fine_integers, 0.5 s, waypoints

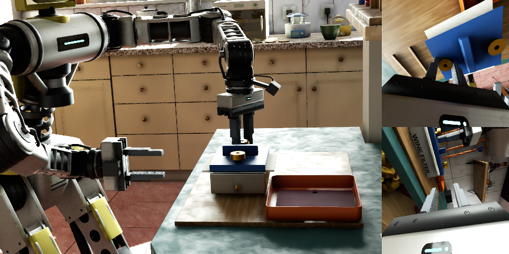R 373 -78 84, 95 30 0, 0 1 100, 40. L 495 100 95, 0 0 -100, -30 -95 0, 31. Base. Camera 1087 -1208 469, -47 85 -22, 88 47 -6
37273,-7806,8366,10427,14384,14245,3982,49531,10035,9494,-31035,4794,13,3108,0,0,0

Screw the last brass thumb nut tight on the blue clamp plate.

37256,-7816,8329,10429,14384,14246,3982,49522,10000,10549,-31009,4980,9,4213,6,0,1
